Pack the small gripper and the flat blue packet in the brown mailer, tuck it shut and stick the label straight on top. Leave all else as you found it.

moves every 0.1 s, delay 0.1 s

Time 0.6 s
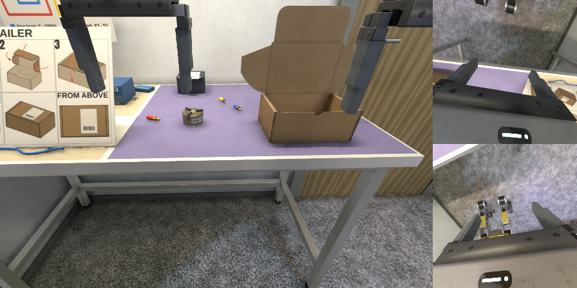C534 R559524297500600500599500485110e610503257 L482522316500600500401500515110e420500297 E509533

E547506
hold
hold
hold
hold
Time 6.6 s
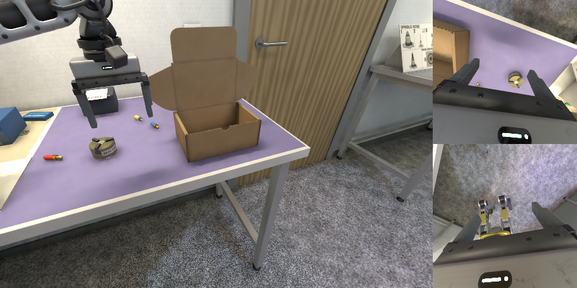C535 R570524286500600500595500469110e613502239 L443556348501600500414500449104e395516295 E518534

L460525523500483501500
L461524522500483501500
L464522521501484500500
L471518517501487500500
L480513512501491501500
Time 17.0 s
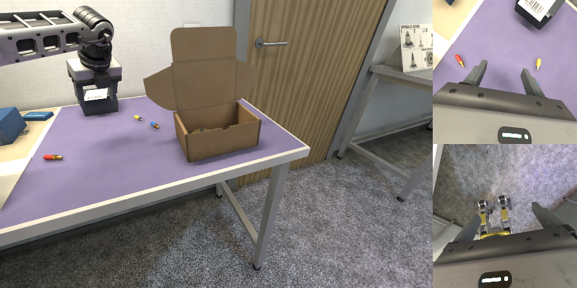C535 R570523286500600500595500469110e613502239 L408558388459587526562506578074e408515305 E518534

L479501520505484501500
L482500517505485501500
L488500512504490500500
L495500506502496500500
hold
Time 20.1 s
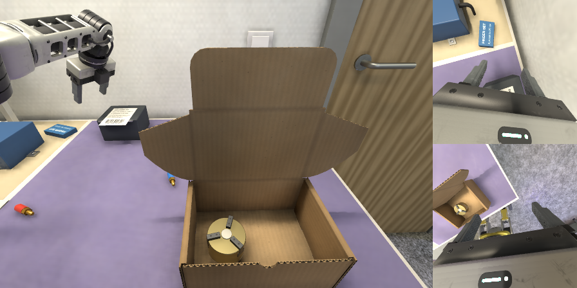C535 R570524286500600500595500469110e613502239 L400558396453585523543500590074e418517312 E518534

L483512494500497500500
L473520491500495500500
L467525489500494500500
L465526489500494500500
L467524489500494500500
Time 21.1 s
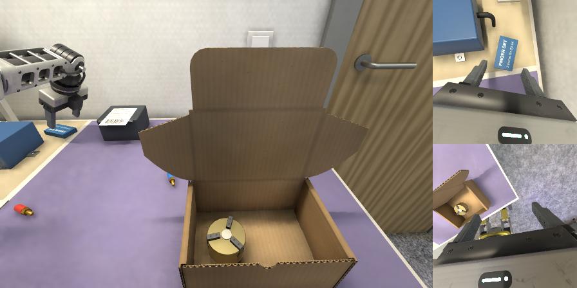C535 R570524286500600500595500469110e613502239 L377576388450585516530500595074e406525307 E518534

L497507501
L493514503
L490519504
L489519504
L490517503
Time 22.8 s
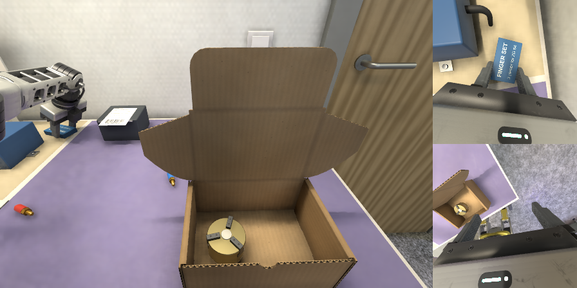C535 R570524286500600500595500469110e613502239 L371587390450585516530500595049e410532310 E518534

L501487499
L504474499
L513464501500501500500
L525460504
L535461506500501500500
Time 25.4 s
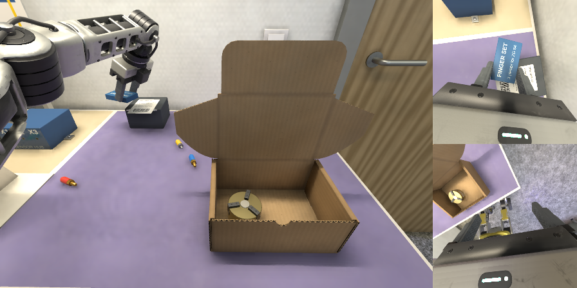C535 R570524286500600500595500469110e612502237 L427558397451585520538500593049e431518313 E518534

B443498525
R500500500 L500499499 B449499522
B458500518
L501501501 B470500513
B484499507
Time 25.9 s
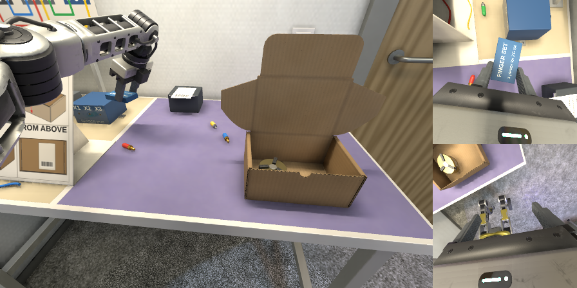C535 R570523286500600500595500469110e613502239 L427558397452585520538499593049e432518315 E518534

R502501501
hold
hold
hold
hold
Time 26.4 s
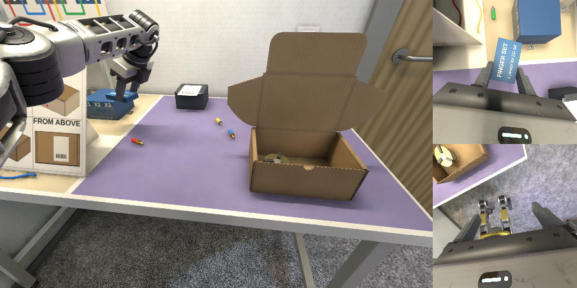C535 R570524286500600500595500469110e613502239 L427559396451585520538500593049e433518317 E518534

hold
L509500494500506500500
L519499486500513500500
L523498482500516500500
L525499480500517500500
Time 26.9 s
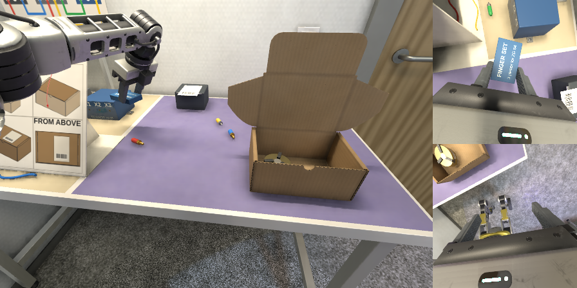C535 R570524286500600500595500469110e613502239 L434558392455585528552500585049e424515313 E518534

L527499480500518500500
L527499480499518499500
L528499480499518499500
L528499480500519500500
L527499480500518500500
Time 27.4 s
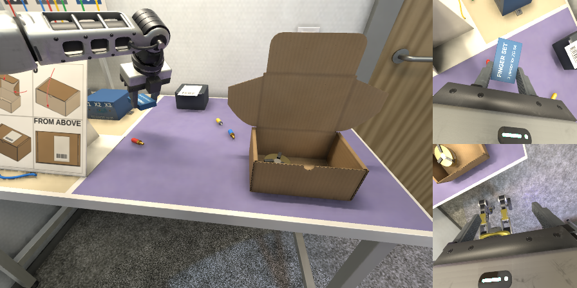C535 R570524286500600500595500469110e613502239 L449558381467585542578500562049e414512308 E518534

L527500480499518500500
L527499480499518500500
L527499480500518500500e494496495
L527499479500518500500e496496496
L527499479499518500500e497498497
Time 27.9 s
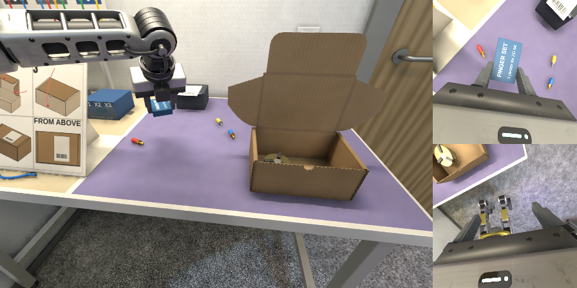C535 R570524286500600500595500469110e613502239 L464557369483585550595500532049e411511306 E518534

L528499479499518500500e497499498
L527500479500518500500e499499499
L528500479500518499500e499498499
L527499479500518499500
L527499479500518500500
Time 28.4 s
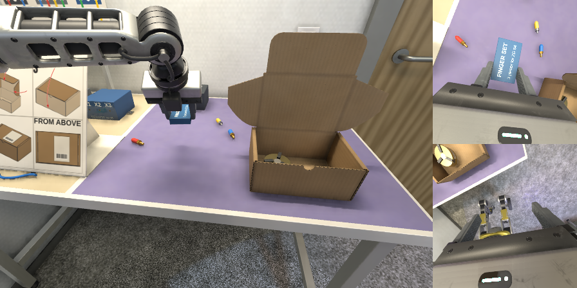C535 R570524286500600500595500469110e613502239 L479557358502585553600500497049e410511305 E518534

L528499479500518500500
L528500479500518500500
L528500480499518500500
L527500482499518500500
L528499485500518500500e508497503
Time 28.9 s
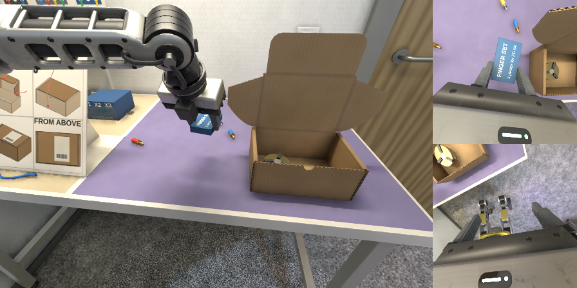C535 R570524286500600500595500469110e613502239 L495557347519585549593500463049e413510307 E518534

L528499487500518500500e511497504
L527499489500518500500e510500505
L527500490500518499500e512502506
L528500492500518499500e512502506
L528500493500518500500
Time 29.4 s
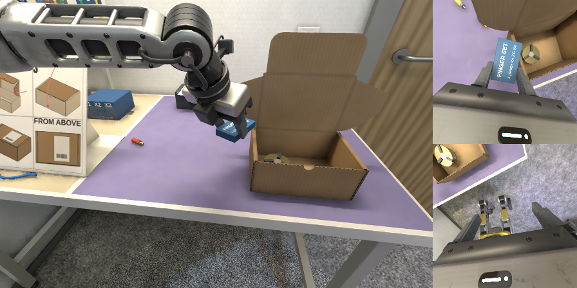C535 R570524286500600500595500469110e613502239 L510557341535585539575500434049e420510310 E518534

L528500495500518500500
L528500496500518499500
L528500497500518499500
L527501499500518500500
L527501500500518500500
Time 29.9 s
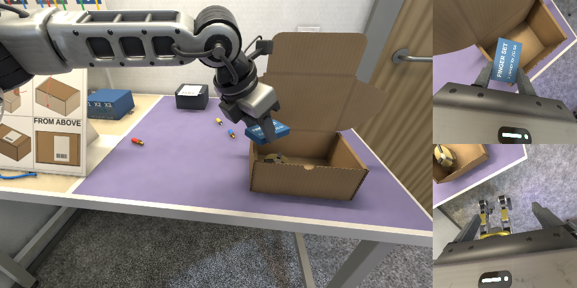C535 R570523286500600500595500469110e613502239 L526557339546585525548500412049e430513314 E518534

L528500501500518499500
L527500501500518499500
L527501501501518500500
L527501500501518500500
L527501501500518500500
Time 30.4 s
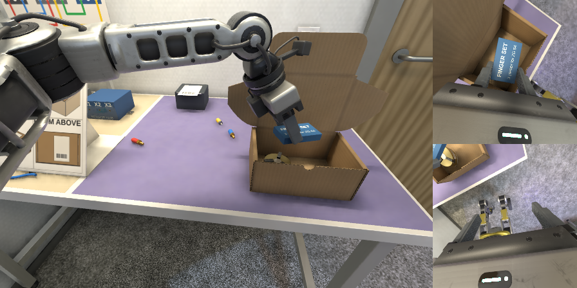C535 R570523286500600500595500469110e613502239 L541557339551585508514500401049e443518318 E518534

L526500501500518500500
L523500500500516500500
L519500500500513499500
L511500500500507499500
L503501500501502500500
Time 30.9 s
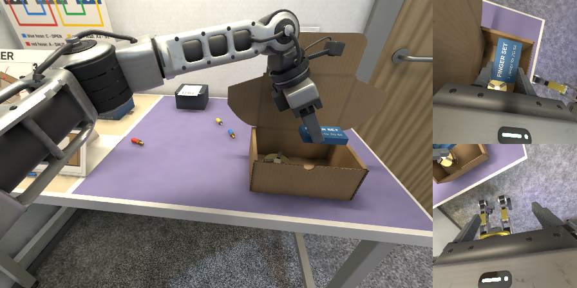C535 R570523286500600500595500469110e613502239 L552558340552585493488499401049e457522318 E518534

hold
hold
hold
hold
L500499501
L500499502
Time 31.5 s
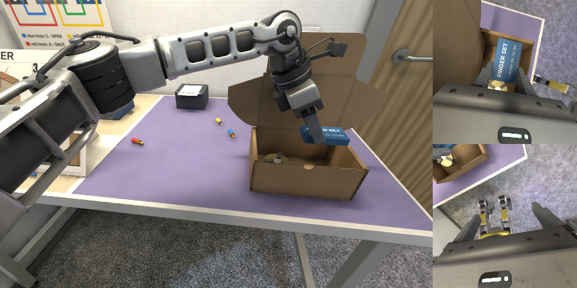C535 R570523286500600500595500469110e613502239 L552558340552585494488500401049e457522318 E518534

hold
hold
hold
L501510500
L501521500
L502529500
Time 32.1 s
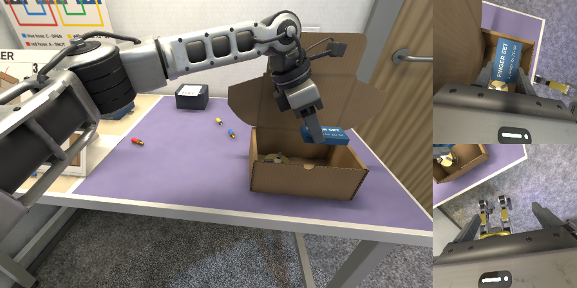C535 R570523286500600500595500469110e613502239 L553561340552585494488500401049e457524319 E518534

L502533500e499513502
L503536500e502515502
L503535499e500515501
L502529499
L501521500
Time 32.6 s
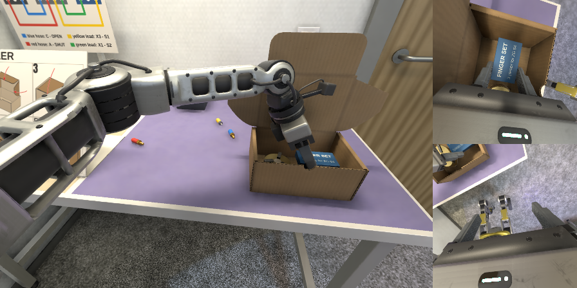C535 R570524286500600500595500469110e613502239 L554579340552585494488500401049e457532319 E518534

L501516500
L500512500
hold
hold
L500500500
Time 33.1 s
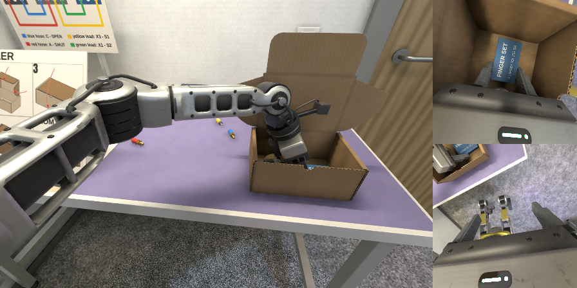C535 R570524286500600500595500469110e613502239 L554586340552585494488500401049e457535320 E518534

L500500500
R500500500500500500460 L500500500500500500510
R500500500500500500460
R500500500500500500460
R500500500500500500460
R500500500500500500460
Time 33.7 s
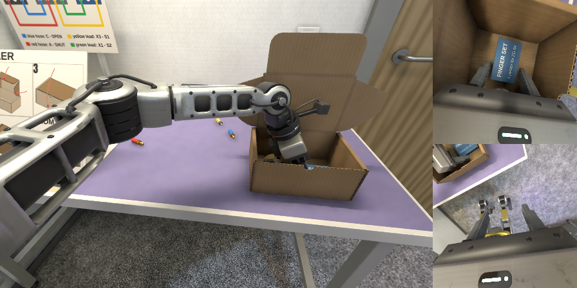C535 R570524286500600500595500469043e613502239 L554586340552585494488500401059e458535320 E518534

R500500500500500500470
hold
hold
R500500501 L500498500
R502501505501502501500 L499487500
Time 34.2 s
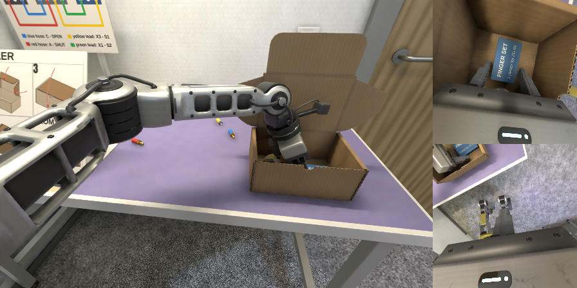C535 R570524286500600500595500469000e613502239 L554586340552585494488500401059e457535320 E518534

R504502509502504502500e501499496 L498473500
R507503514504506503500e501497493 L497460501
R508504517505507503500e501496493 L496452501
R508504519505507504500e501497494 L494455501502503501500
R508504519505507504500e501500497 L491463502505507503500
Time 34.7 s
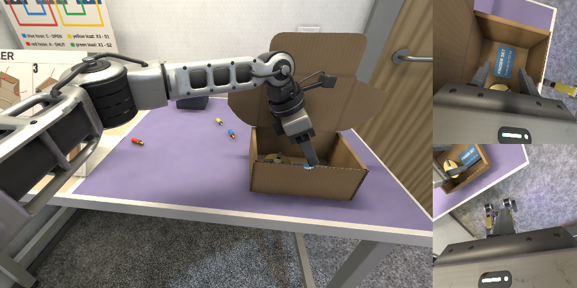C535 R573525293496600506592506460000e614501236 L552567340552585494488501401059e456525319 E518534

R509504519505508504500e502504500 L488476503508510504500
R509504520505508504500e502505501 L486487504511512505500
R509504520505508504500e502504501 L485494505512513505500
R509504519505508503500 L485496505511514505500
R509504519505508504500 L486497505511514505500
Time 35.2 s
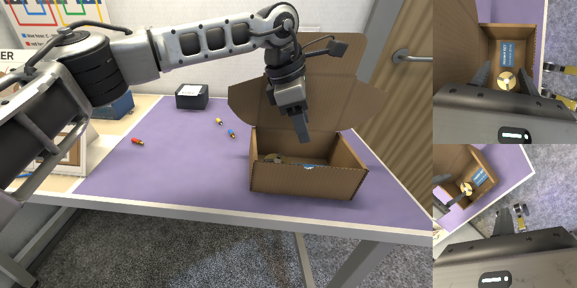C535 R578527304490598516584517448000e615503237 L545557342544590500466516407059e454518318 E518534

R508505520505508504500 L486497505512513505500
R509504520505508504500 L486496505512513505500
R509503519505507504500 L485496505511513506500
R509504519505507504500 L485496505511514506500
R509504519505508503500 L486496505511514505500
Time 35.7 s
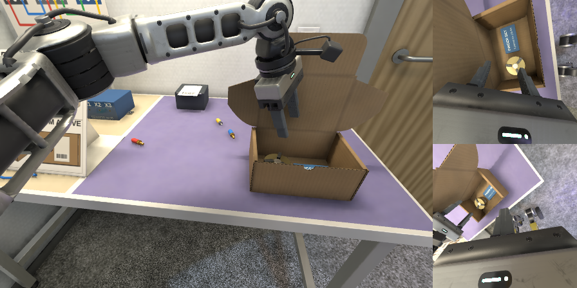C535 R582530314485595527574529439000e616506239 L537555345536593510442530425059e449515317 E518534

R509504520505508503500 L486495505511513505500
R508504519505508504500 L486495505512513505500
R509503519505508504500 L486495505512513505500
R509503519505508504500 L486496505511513505500
R509503520505507504500 L486496505511513505500
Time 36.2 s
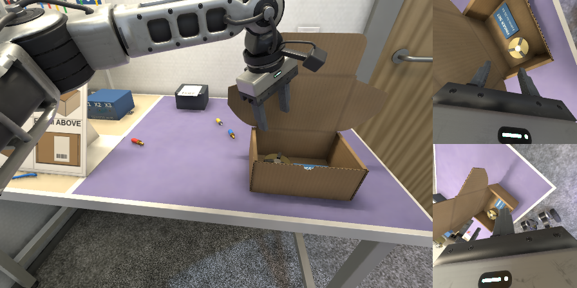C535 R587532325483591538561540431000e616509241 L529552348531592522422538450059e443513316 E518534

R510504520505508504500 L487495505511514506500
R509504519505508503500 L487495506512514506500
R509504519505508503500 L487495505512513505500
R509504519505508504500 L486495505511513505500
R510503519505508504500 L486495505511513505500
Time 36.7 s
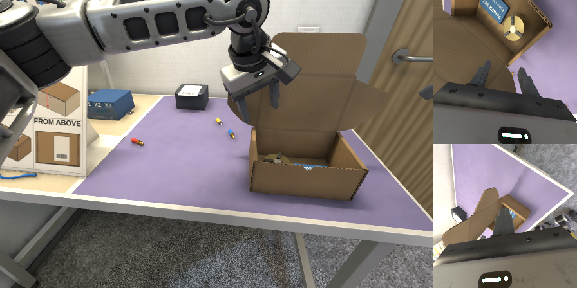C535 R592534336483586548547550427000e616511244 L522549350529589535409537481059e436511315 E518534

R510503519505507504500 L487495505511513505500
R509504519505507504500 L487494505511513505500
R508505519505508504500 L487494505511513505500
R506506519505508503500 L487495505512513505500e483497494
R505508518505508503500 L488495505512514505500
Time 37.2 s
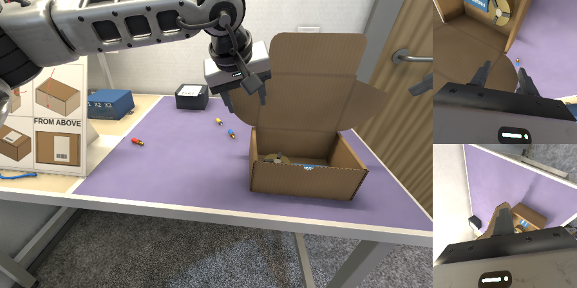C535 R597536347485580558532560426000e615514247 L514546353531583546405528512059e427511313 E518534

R503510517505508504500 L488495505511514505500
R501511516505508504500 L490495506511513505500
R500512516505508504500 L492496508511513505500
R499512515505507503500 L497497510511513505500
R499512514505506503500 L501498512511513505500
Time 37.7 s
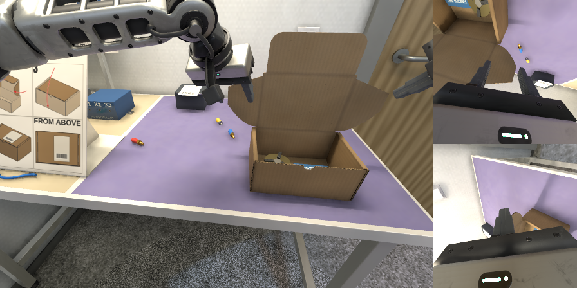C535 R598542356489573567516568429000e614518250 L509544357536575555410513542059e419512311 E518534

R499509511504505503500 L503499512510512505500
R500506507502504502500 L504499510509509504500
R500503504501502501500 L503499506505505502500
R500501501 L501500502
hold
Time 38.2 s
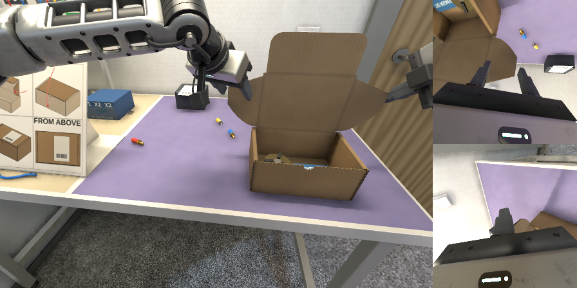C535 R598546361491570571509572431000e614519251 L510543362541570559418500557059e419514311 E518534

hold
hold
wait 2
R501500501
hold
hold
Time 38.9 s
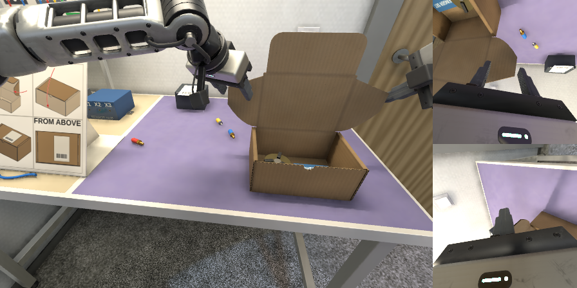C535 R598546361491570571509572431000e614519251 L510543362541570559418500557059e419514311 E518534

hold
R499500499 L508500502500500500531
R497500498 L515500503
R495500495e502495494 L515500499500497500500
R492500492 L509500494500493500500
R492500488 L505499491501490500500
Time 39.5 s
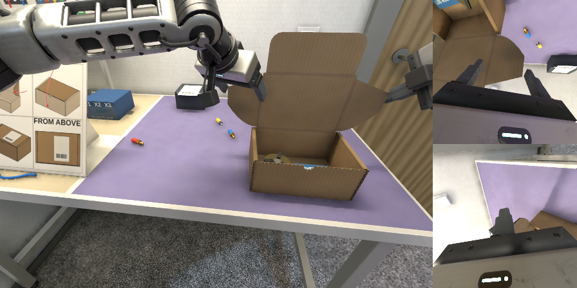C535 R596546359491569571509572431000e615518249 L516543362539570560416500554090e425512313 E518534

R494500486 L504500490501488500500
R494500484 L504500489500486500500
R491500483500500500500 L505500487500485499500
R486499481 L507499487500484499500
R481499479 L509499486500484500500
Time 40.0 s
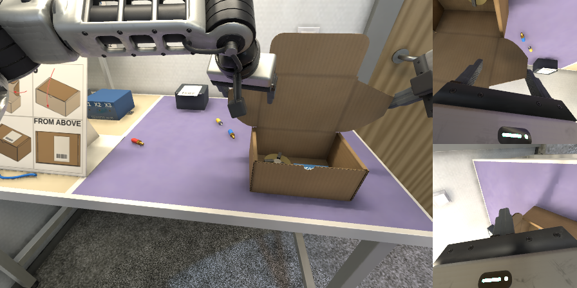C535 R593546351492570571509572431000e618518242 L517543356521569569404500530091e435507313 E518534

R476499481 L511500487500485500500
R474500483 L511500489500486499500
R471501487 L511501490500488499500
R470501491 L511501491500491500500
R473500497e494492508 L510501492499495500500
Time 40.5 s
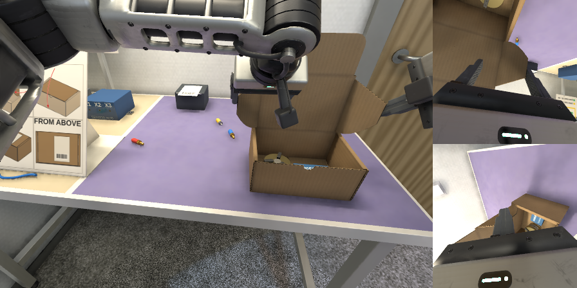C535 R580546341492569572509572431000e619516240 L522543350502569572400500503090e450503313 E518534

R478500502e493492510 L508500493
R487500502 L505500495
R495500501 L502500498500500500500
hold
hold
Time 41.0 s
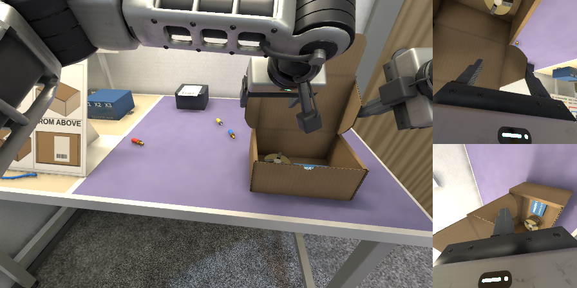C535 R572546341491570571509572431000e617514242 L525543348500570572400500500090e453503312 E518534

L500500500500500499460
L500500500500500499460
R500501500 L500500500500500500460
L501501501500500500460
L501500501500500500471
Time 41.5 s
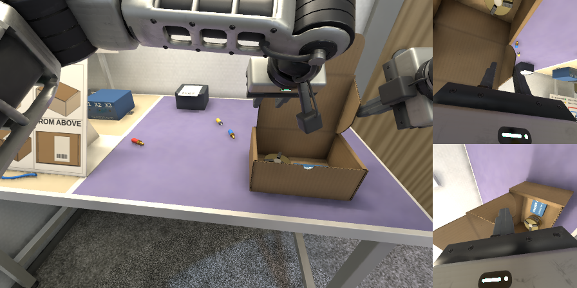C535 R572546341491569571509572431000e617514242 L525543347500570572400500500015e453503312 E518534

hold
L500501499501500500500
R499503496 L499503496506500499500
R499506493 L499507492511500499500
R499508491 L498509490515499499500e506496497
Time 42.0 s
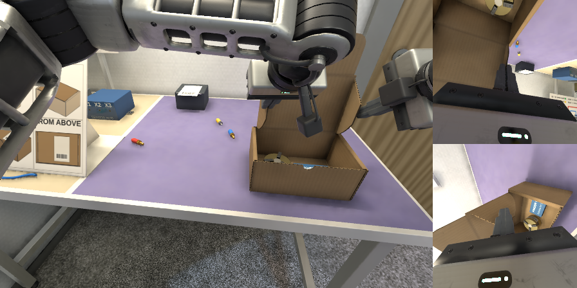C535 R572547340491569571509572431000e618514241 L525544346501565576400501500002e453503312 E518534

R499508490 L498510489516499499500
R499509490 L498511489516500498500
R498510490 L499512490517500498500
R498511491 L500513491517500498500e522499495
R499511492 L500513492517500498500e527495491
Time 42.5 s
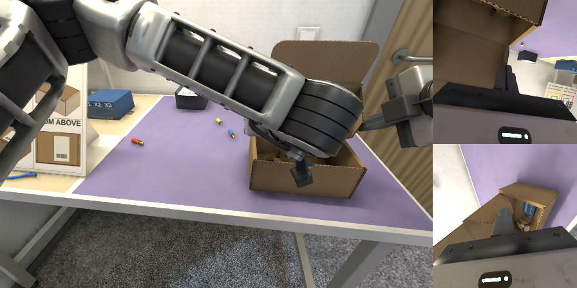C535 R572552335491569571509572431000e620517237 L524550340502538592400505500002e461502311 E518534

R499512492 L499513492516500499500e531496489
R500511492 L499514493516500499500e533499488
R503508493 L500513494514500499500e533501487
R507502495 L500510495512500499500e529502488
R511494496 L500505497507500499500e517502492
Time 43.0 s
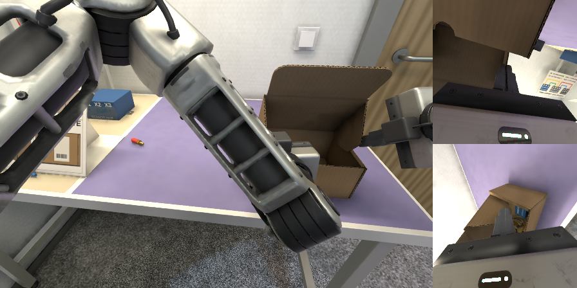C535 R572557331491570571509572431000e622519234 L524558337503509600400508502002e478502304 E518534

R513489497
R509492499 L500500499
hold
hold
hold
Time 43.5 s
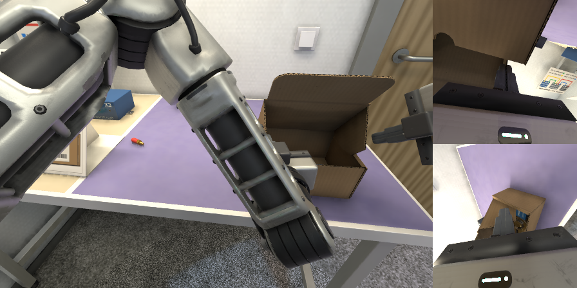C535 R577554330491569571509572431000e623519231 L524558336503506600400508502002e479502304 E518534

R509492499500500500540
R518482500499501501540
R518473506494503503540
R511467512489504504540
R504465515486504506532e483475527
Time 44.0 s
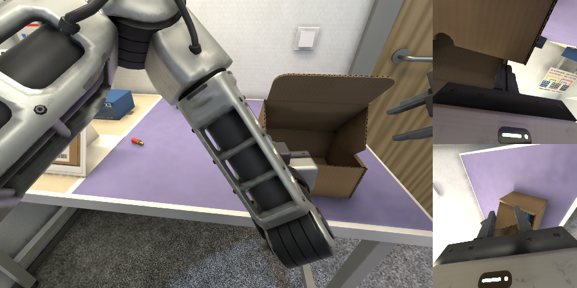C535 R583543332491575565504566425068e621515233 L524558336502506600400508502002e479502304 E518534

R500466516485504507500e478474531
R497467516485504507500
R492468516485504506500
R481472515485504505500
R469479512486504505500
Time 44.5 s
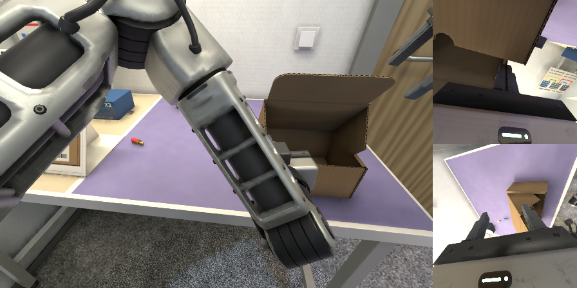C535 R579525341484590542491541409072e605502253 L524558336503506600400508502002e479502304 E518534

R459490508488502503500
R454499503491501502500
R457506497493501501500
R465511492494500501500
R478517486495500501500
